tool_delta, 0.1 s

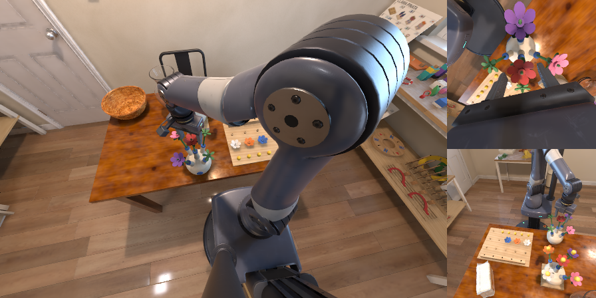R -125 477 327, -1 100 1, -94 -1 33, 66. Base. Head -8 60. Camera 745, 0 86 50, 100 0 0

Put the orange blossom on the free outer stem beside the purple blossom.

R487488478500500500502
